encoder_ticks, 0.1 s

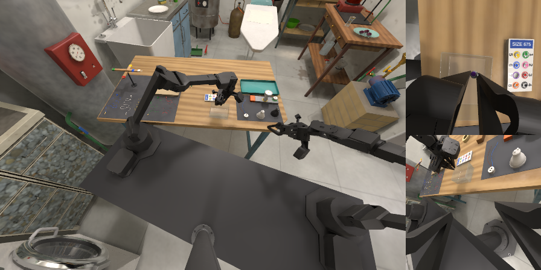R joints 46 -12 133 53 19 149, 301 -147 180, 31 69 -65, 60 -67 -43, 66. L joints 43 41 63 -12 88 -42, 447 167 77, -1 30 -95, 100 5 1, 11. Camera -144 25 691, 48 19 -85, 37 -93 0
2567,1912,3557,2656,2265,3748,66,2538,2516,2770,1908,3048,1568,11

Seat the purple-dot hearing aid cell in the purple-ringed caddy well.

2567,1912,3557,2656,2265,3748,66,2538,2485,2799,1894,2994,1427,8
